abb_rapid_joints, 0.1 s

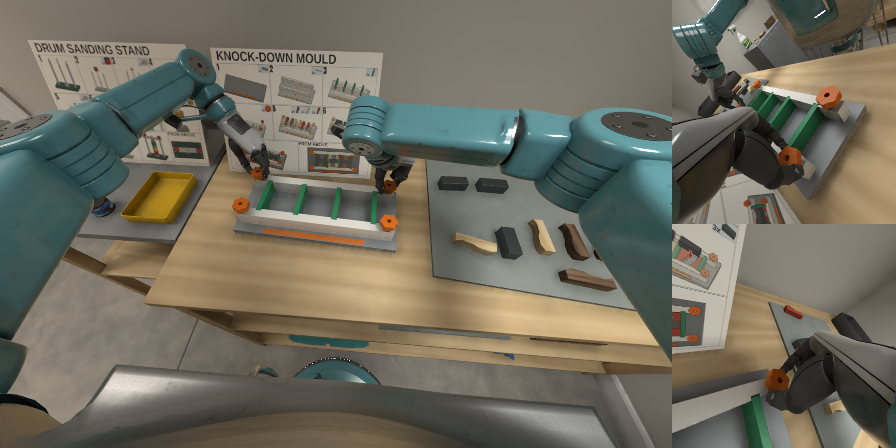R joints 96 13 -95 87 57 -107 127, 558 -97 896, 1 -1 -100, 58 -82 1, 17, tips 15 24 124, 15 68 125, 7 45 63. L joints 91 28 -81 40 118 -95 -100, 581 235 897, -1 0 -100, 39 92 -1, 17, tips 19 -25 124, 15 -68 125, 7 -45 63. Torso joints 247. Base. Camera 163 5 1290, 57 4 -82, 7 -100 0
T_ROB_R: MoveAbsJ [96.5,12.6,-95.4,86.8,57.2,-107.1,126.6], vmax, fine, tool0;
T_ROB_R: g_MoveTo 17.4;
T_ROB_R: Set_thumb [14.7,24.2,124.2];
T_ROB_R: Set_index [14.7,68.3,125.3];
T_ROB_R: Set_middle [6.8,44.7,62.8];
T_ROB_L: MoveAbsJ [91.5,27.8,-80.6,40.3,117.8,-95.1,-100.0], vmax, fine, tool0;
T_ROB_L: g_MoveTo 16.7;
T_ROB_L: Set_thumb [18.5,-24.6,124.1];
T_ROB_L: Set_index [14.6,-67.6,124.9];
T_ROB_L: Set_middle [6.7,-44.9,62.9];
Set_torso [247.4];
Set_base [0.0,0.0,0.0];

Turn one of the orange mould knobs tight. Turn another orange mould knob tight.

T_ROB_R: MoveAbsJ [96.8,12.7,-95.8,86.9,57.3,-106.1,125.9], vmax, fine, tool0;
T_ROB_R: g_MoveTo 3.0;
T_ROB_R: Set_thumb [16.7,30.6,123.2];
T_ROB_R: Set_index [15.7,62.3,124.3];
T_ROB_R: Set_middle [6.8,44.3,63.1];
T_ROB_L: MoveAbsJ [91.4,28.5,-80.7,41.8,117.4,-93.7,-98.5], vmax, fine, tool0;
T_ROB_L: g_MoveTo 2.0;
T_ROB_L: Set_thumb [16.5,-32.6,122.1];
T_ROB_L: Set_index [16.1,-59.1,122.9];
T_ROB_L: Set_middle [6.7,-45.0,62.9];
Set_base [0.0,-0.1,0.0];
